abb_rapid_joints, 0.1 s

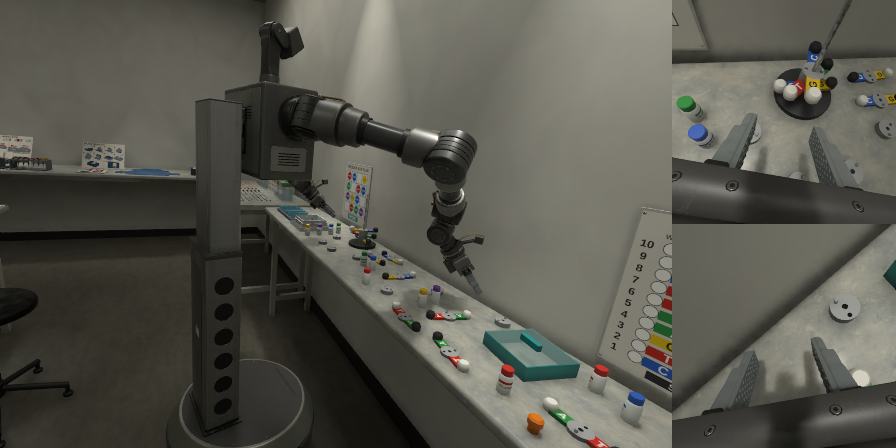R joints 74 63 -115 96 -34 -47 -28, 524 -556 75, 48 -40 -78, -65 -76 0, 58. L joints 83 44 -145 125 28 -47 -101, 485 196 137, 66 -39 -64, -51 -86 -1, 58. Torso joints 842. Base. Camera -413 -1086 467, 57 79 -24, 82 -56 9
T_ROB_R: MoveAbsJ [73.5,63.3,-114.6,96.2,-33.7,-46.9,-28.2], vmax, fine, tool0;
T_ROB_R: g_MoveTo 57.6;
T_ROB_L: MoveAbsJ [83.0,44.0,-144.9,124.8,28.4,-46.8,-100.7], vmax, fine, tool0;
T_ROB_L: g_MoveTo 57.6;
Set_torso [841.7];
Set_base [0.0,0.0,0.0];

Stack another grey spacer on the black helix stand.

T_ROB_R: MoveAbsJ [69.8,61.5,-112.4,87.3,-38.8,-47.7,-16.1], vmax, fine, tool0;
T_ROB_L: MoveAbsJ [82.1,54.0,-142.3,125.1,23.5,-34.8,-108.1], vmax, fine, tool0;
